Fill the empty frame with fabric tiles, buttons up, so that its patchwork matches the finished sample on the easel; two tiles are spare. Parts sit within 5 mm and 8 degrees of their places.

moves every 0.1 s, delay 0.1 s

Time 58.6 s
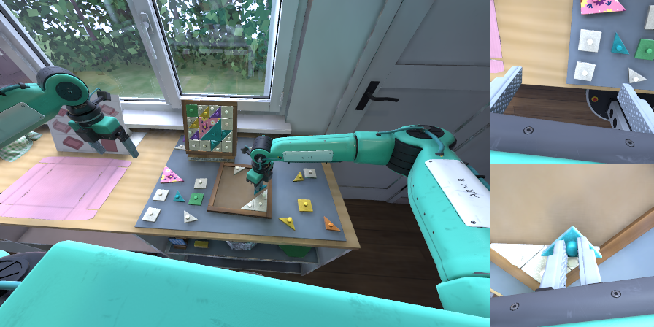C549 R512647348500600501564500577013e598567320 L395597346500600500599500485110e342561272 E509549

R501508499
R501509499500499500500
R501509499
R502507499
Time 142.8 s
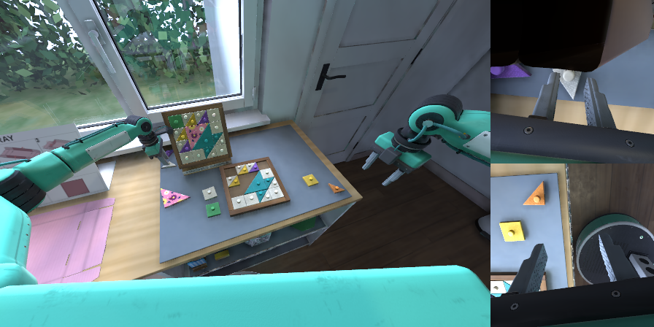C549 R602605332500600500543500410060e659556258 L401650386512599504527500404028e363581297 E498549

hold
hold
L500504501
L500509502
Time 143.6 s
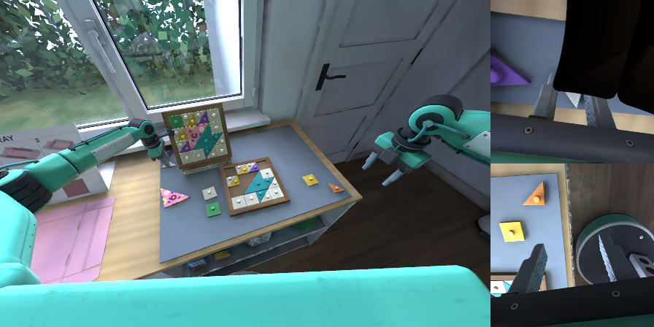C549 R602605332500600500543500410060e659556258 L402655387512599504527500404028e364584298 E498549

L500502499
hold
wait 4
L499498499
hold
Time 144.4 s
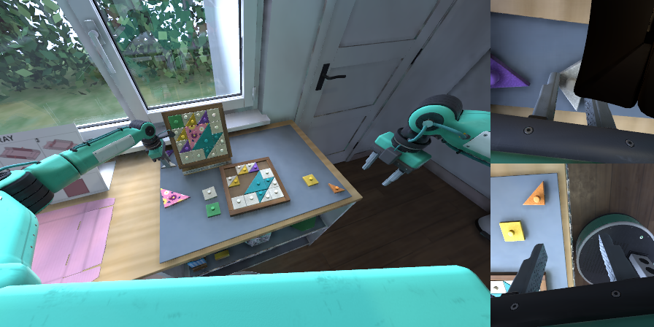C549 R602605332500600500543500410060e659556258 L402655387512599504527501404028e364584298 E498549

hold
hold
L500499499500500500480
hold
hold
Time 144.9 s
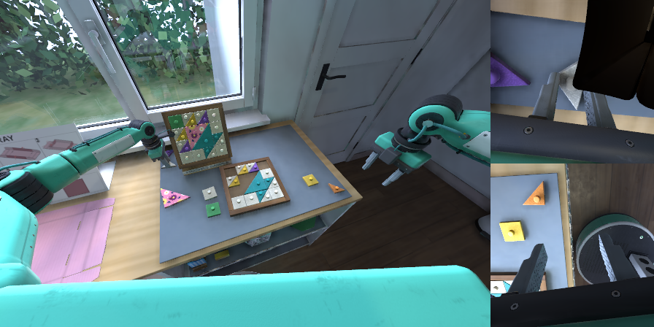C549 R602605332500600500543500410060e659556258 L402655387512599504527500404015e364584298 E498549

hold
hold
hold
L500492499
L499483498
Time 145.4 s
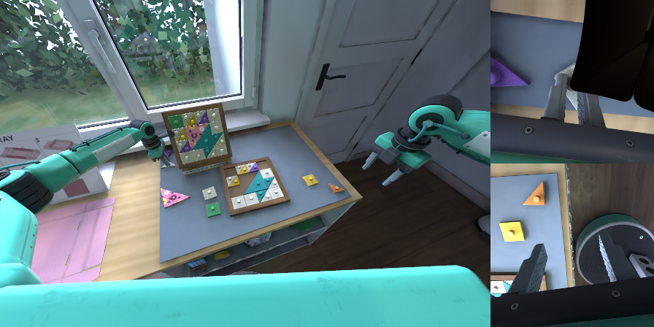C549 R602605332500600500543500410060e659556258 L402654387512599504527500404013e364583298 E498549

L497477490
L497477479
L505482465
L518488456e481493477
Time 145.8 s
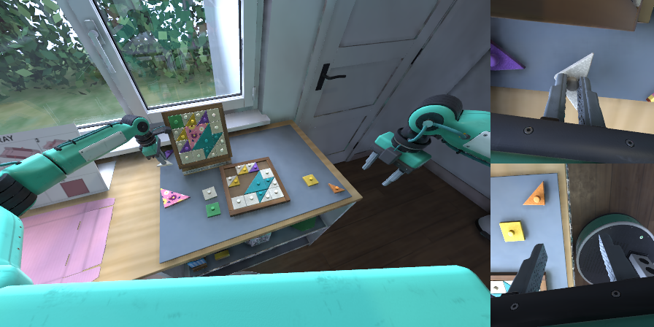C549 R602605332500600500543500410060e659556258 L402645379512599504527501404013e358580292 E498549

L534495457e490497487
L547498465499499499500e500502499
L554500472499496500500e508506509
L557500477499492500500e513509515
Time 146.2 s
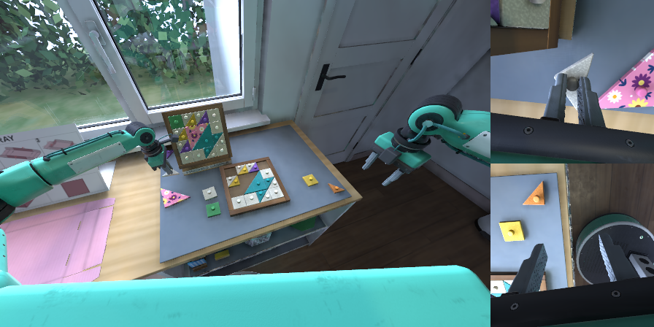C549 R602605332500600500543500410060e659556259 L420644363512599504530501405013e356580289 E498549

L558500482500486500500e518511520
L559499484500480499500e523511524
L559499486500477499500
L559499487500477500500
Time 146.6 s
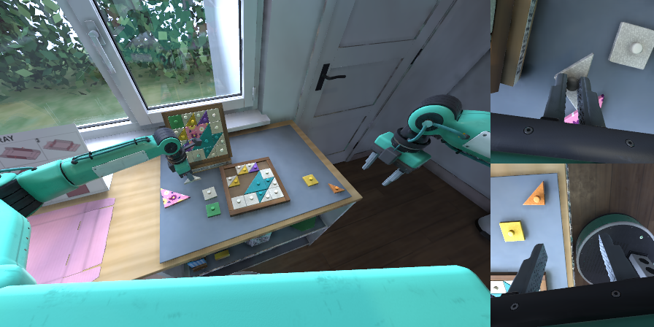C549 R602605332500600500543500410060e659556259 L446644357511599507554500416013e365585299 E498549

L559500488500476500500
L558500488500476500500
L556502488500477499500e543515527
L553503489500478499500e543514524
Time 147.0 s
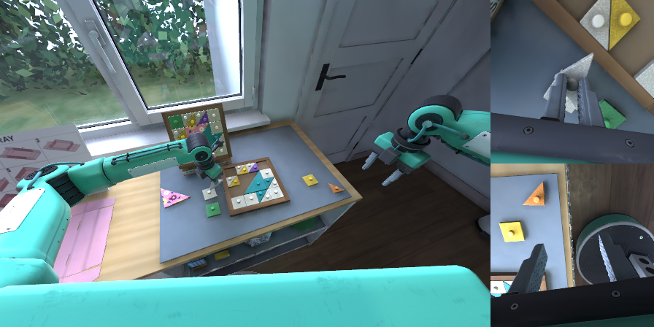C549 R602605332500600500543500410060e659556259 L471645352507599510580500440013e381591311 E498549

L540504492500483500500
L526505494500489500500
L512503496501494499500
hold
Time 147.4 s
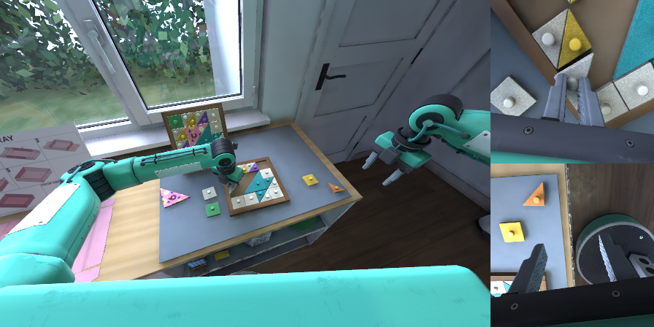C549 R602605332500600500543500410060e659556259 L484647349505599511590500456013e392595316 E498549

L499499499
hold
L500500500
L499504499
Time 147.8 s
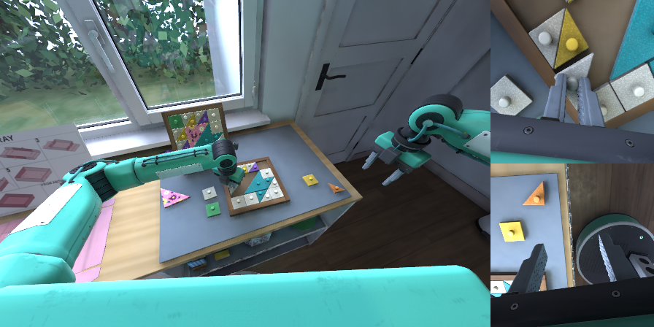C549 R602605332500600500543500410060e659556259 L485647350506599512590500456013e392596316 E498549

L499509499
L499510499
L499508499
L498507499
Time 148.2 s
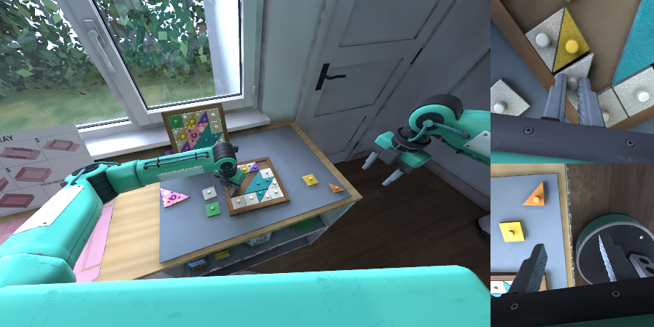C549 R602605332500600500543500410060e659556259 L484651349506599512590500456013e393598315 E498549

L498506500
L498505500
L499505499
hold
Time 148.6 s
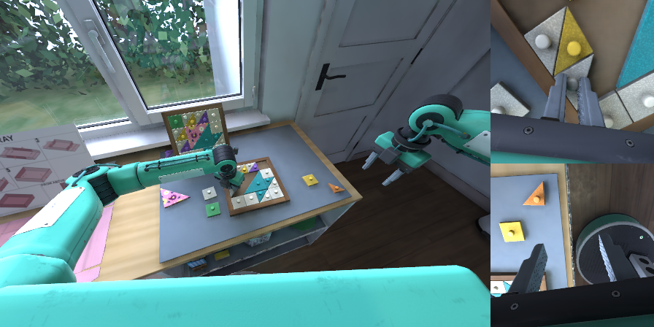C549 R602605332500600500543500410060e659556259 L484653350506599512590500456013e392599314 E498549

hold
L499502499499500500500
hold
hold
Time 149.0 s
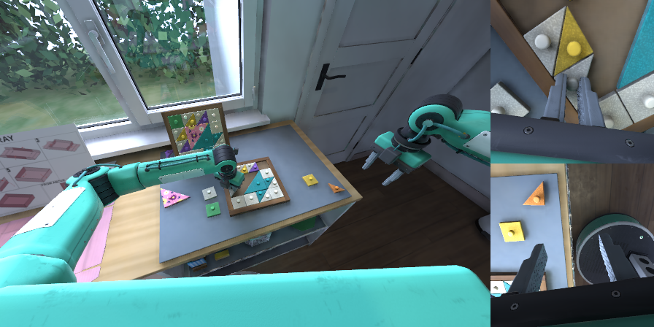C549 R602605332500600500543500410060e659556259 L484653350506599512590500456013e393599315 E498549

L499500499500500500510
L499499499500500500507
hold
L499497499
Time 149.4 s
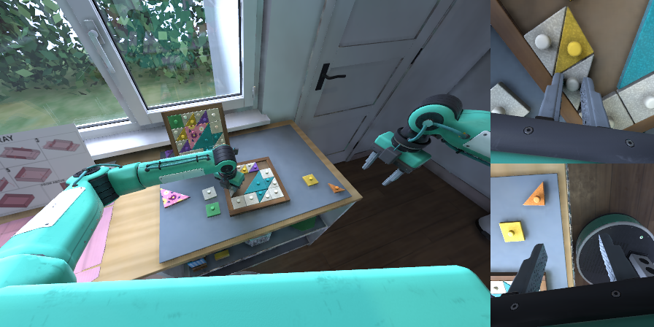C549 R602605332500600500543500410060e659556259 L484653350505599512590500456020e393599314 E498549

L499492499
L496486495499501500508
L482484477497509502500
L466487458495517503500e467486486
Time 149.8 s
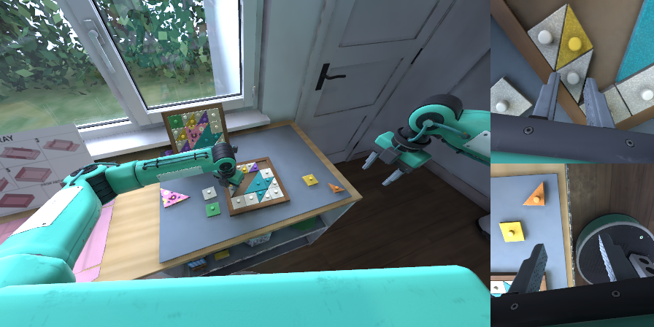C549 R602605332500600500543500410060e659556258 L481649345505599509587500451028e389596313 E498549

L458498449494520504500
L459509451494520505500
L475509469495513503500
L491503488
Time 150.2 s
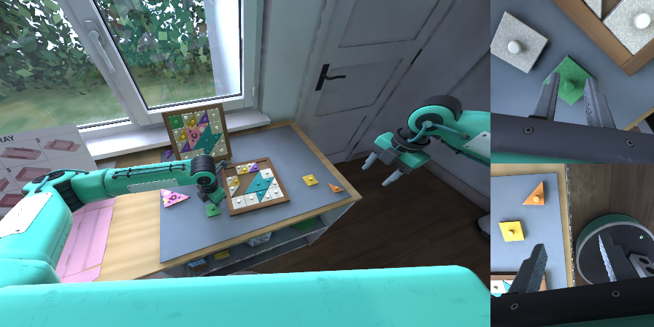C549 R602605332500600500543500410060e659556259 L466650328501600501572500431028e376594306 E498549

hold
hold
hold
hold
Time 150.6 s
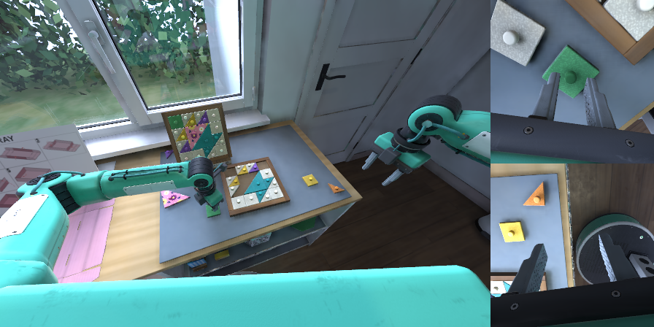C549 R602605332500600500543500410060e659556259 L466651327501600500572500430028e375594305 E498549

hold
L499500499
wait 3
L498505499
L497511499
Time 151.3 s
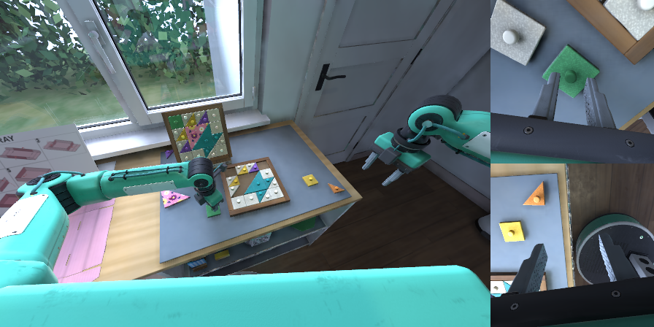C549 R602605332500600500543500410060e659556259 L466652327501600500572500430028e375594305 E498549

L498512499
L499510499
L499506499
hold
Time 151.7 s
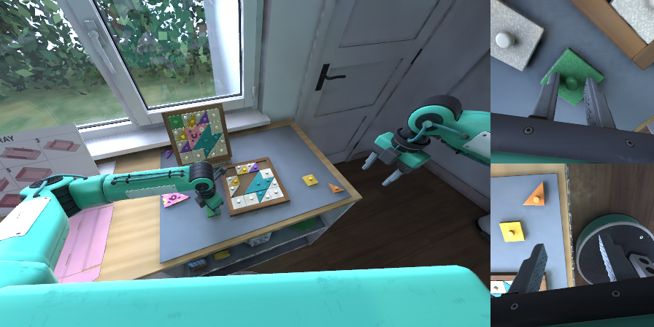C549 R602605332500600500543500410060e659556259 L465656327501600500572500430028e375596304 E498549

hold
L500499499500500500480
hold
hold
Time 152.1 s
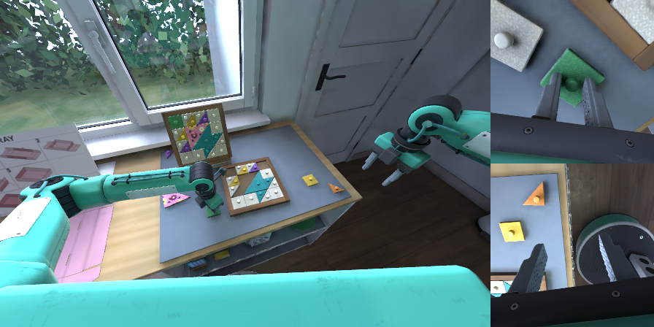C549 R602605332500600500543500410060e659556259 L465656327501600500572500430014e375596304 E498549

hold
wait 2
L499491499500500500504
L499483501
L502478509
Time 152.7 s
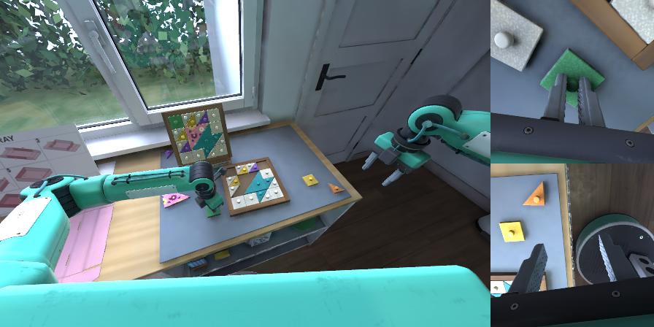C549 R602605332500600500543500410060e659556259 L465654327501600500572500430013e375595304 E498549

L506477520
L511482535500501500500
L515488548e524489523
L518494556
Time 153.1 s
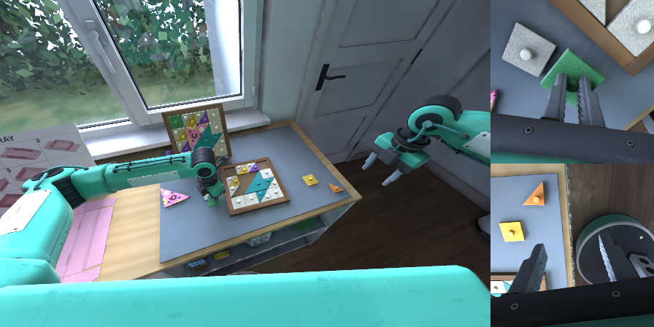C549 R602605332500600500543500410060e659556259 L469646339500600499571499430013e382590312 E498549

L518498558
L518502556501501500500
L516504552
L512505540
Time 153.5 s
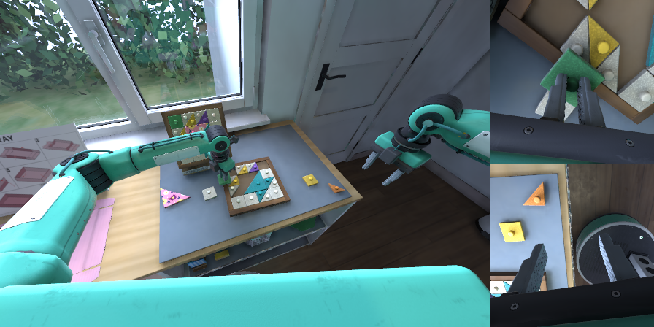C549 R602605332500600500543500410060e659556259 L477645363500600499571499429013e397589321 E498549

L508505527
L503504513
L500501503
hold
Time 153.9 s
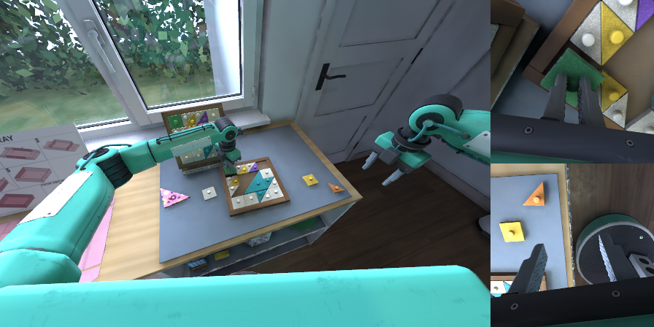C549 R602605332500600500543500410060e659556258 L480647374500600500571500429013e402589323 E498549

hold
L499504499
L499509499
L499510499e502502500
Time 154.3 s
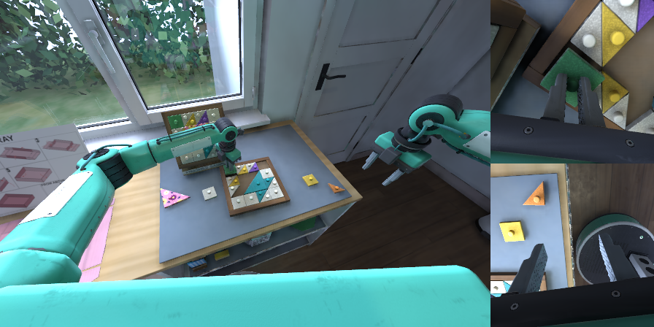C549 R602605332500600500543500410060e659556259 L480649374500600500571500429013e402590322 E498549

L499508499
L499506499
L500506499
L500505500
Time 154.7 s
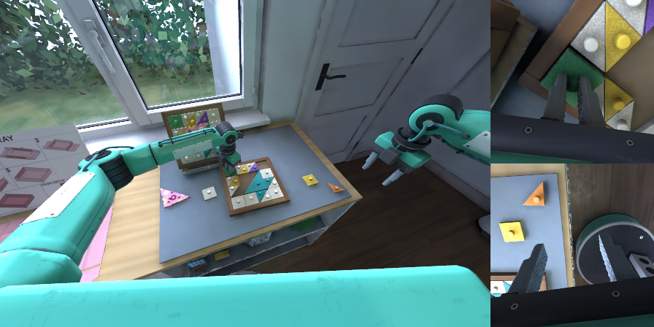C549 R602605332500600500543500410060e659556258 L480652374500600500571500429013e403591322 E498549

L499504500
hold
hold
L499500499500501499510
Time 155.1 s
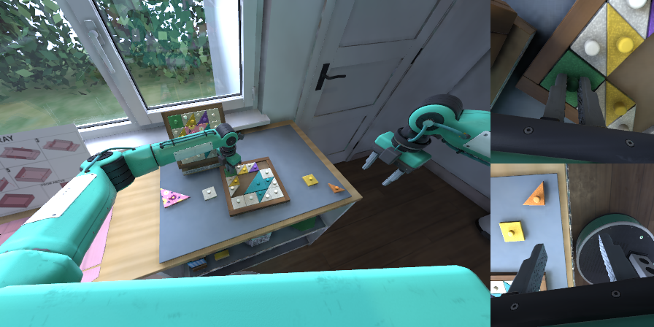C549 R602605332500600500543500410060e659556259 L480654374500600500570500429013e403591322 E498549

L499500499500500499503
L499500499500500500505
hold
L499495499
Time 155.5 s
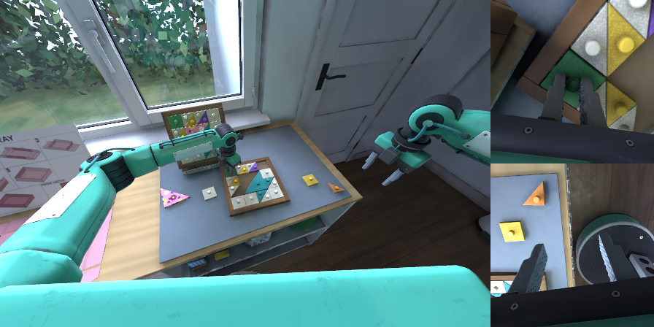C549 R602605332500600500543500410060e659556259 L480654374500600500570500429020e403591322 E498549

L499487499
L494482498500501500508
L484481496501503499500
L468486493501507499500
